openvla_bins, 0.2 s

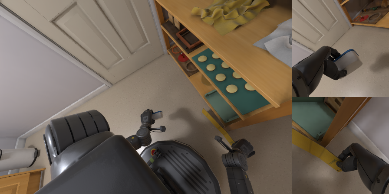R 544 287 627, 37 36 86, 81 -58 -11, 0, tips 15 39 124, 20 52 126, 4 51 124, -12 49 121, -27 48 108. L 48 141 739, 34 19 92, 21 94 -27, 40, tips 16 -17 125, 21 -73 126, 4 -72 125, -13 -71 122, -27 -69 109. Base. Head 47 45. Camera 992, -37 -36 -85

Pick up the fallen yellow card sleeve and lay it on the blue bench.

128 128 127 128 128 128 0 128 128 128 128 128 128 128 129 129 128 128 128 128 128 128 128 128 128 128 128 128 67 128 128 128 128 128 128 128 128 128 128 128 128 128 128 128 128 128 128 128 128
